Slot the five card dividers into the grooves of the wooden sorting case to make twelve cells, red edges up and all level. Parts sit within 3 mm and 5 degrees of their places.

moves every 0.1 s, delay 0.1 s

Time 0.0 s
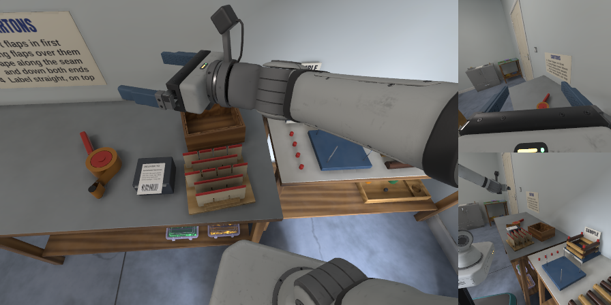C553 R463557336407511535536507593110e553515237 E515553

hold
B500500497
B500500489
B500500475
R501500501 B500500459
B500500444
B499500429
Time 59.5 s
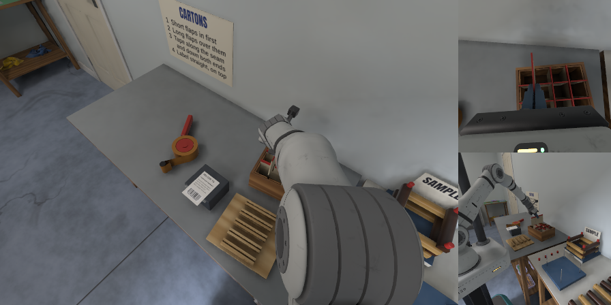C553 R545654370527584547586500450002e523553265 E611553

R500518500
R500516500
R500509500
hold
hold
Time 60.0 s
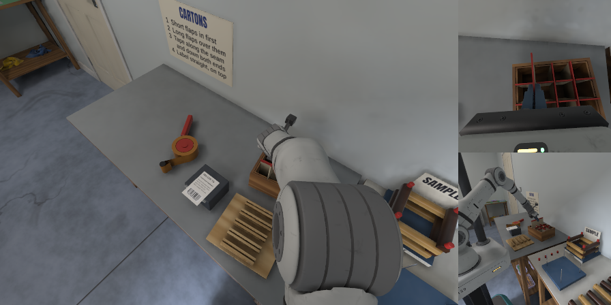C553 R545660370528584547587499450002e524556267 E611553

R499510500
R499521500
R500530501
R499531501
R499526500
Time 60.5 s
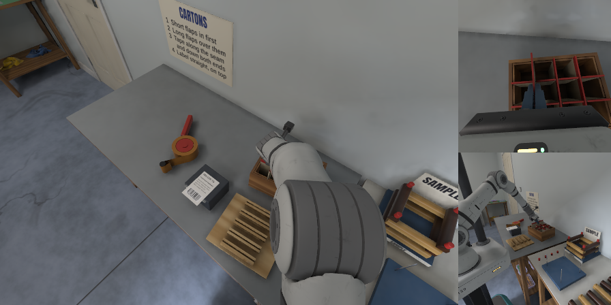C553 R545671370527584547587499450002e524562271 E611553

R499518500
R499509500
hold
hold
R499501501500500500512
hold
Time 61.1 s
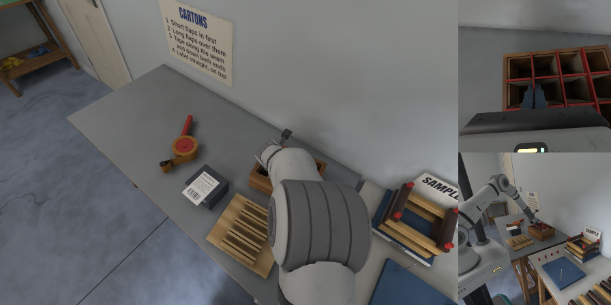C553 R545676370527584547587500450002e524565273 E611553

hold
hold
hold
hold
hold
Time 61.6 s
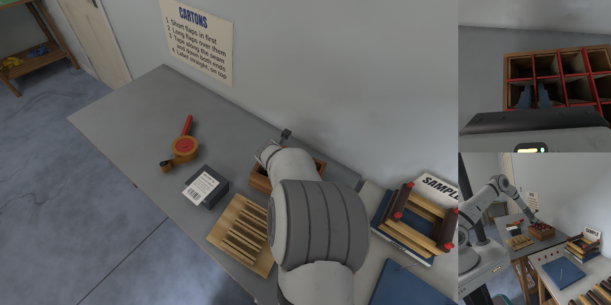C553 R545676370527584547587500450014e524565273 E611553

hold
R500490499500500500510
R500479499
R501465499
R501457497500500500540
R503453490500500500540
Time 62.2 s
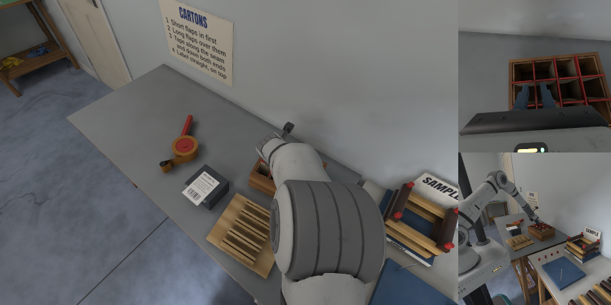C553 R545663370527584547587500450033e524557268 E611553

R506455480500500500540
R509460471500500500540
R511467467500500500540
R509476471500500500540
R506484479499500500540
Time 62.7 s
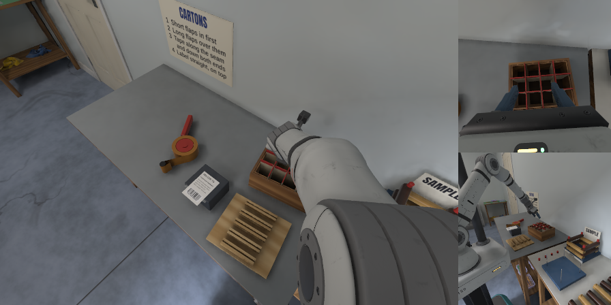C553 R549644356527584548587500450078e525540254 E611553

R503493489499501500532
hold
R500500500500500500500
hold
hold
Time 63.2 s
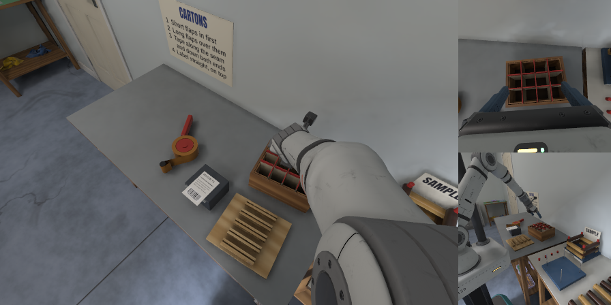C553 R550642353527584547587500450110e525538251 E611553

hold
hold
hold
hold
hold
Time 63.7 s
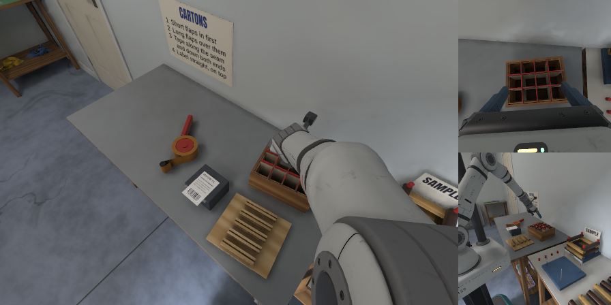C553 R550642353527584547586500450110e525538251 E611553

hold
hold
hold
hold
hold
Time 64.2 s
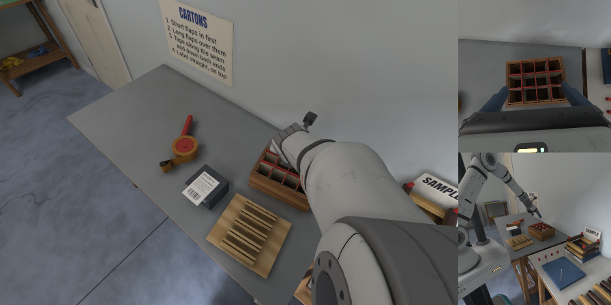C553 R550642353527584547586500450110e525538251 E611553

done
